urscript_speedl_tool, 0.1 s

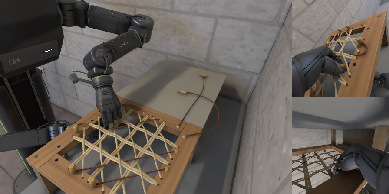R -121 408 397, 57 -65 -51, 82 37 44, 0, tips 13 33 105, 13 48 106, 6 38 52, -8 35 47, -19 35 43. L -110 379 401, 2 99 -10, -41 10 91, 3, tips 13 -28 104, 13 -50 106, 6 -37 54, -8 -35 49, -18 -34 44. Base. Camera 1261, 2 56 83, 100 -3 0

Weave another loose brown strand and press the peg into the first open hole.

speedl(in_tool([0.000, 0.000, 0.000, 0.00, 0.00, 0.00]), a=5) # right
rq_move(255) # right
set_thumb([-0.003, -0.013, 0.000]) # right
set_index([0.000, 0.000, 0.000]) # right
set_middle([0.000, 0.000, 0.000]) # right
set_ring([0.000, 0.000, 0.000]) # right
set_little([0.000, 0.000, 0.000]) # right
speedl(in_tool([0.000, 0.000, 0.000, 0.00, 0.00, 0.00]), a=5) # left
rq_move(255) # left
set_thumb([0.000, 0.000, 0.000]) # left
set_index([0.000, 0.000, 0.000]) # left
set_middle([0.000, -0.011, -0.005]) # left
set_ring([0.000, -0.007, -0.016]) # left
set_little([0.000, 0.000, 0.000]) # left
set_base([0.000, 0.000, 0.00])
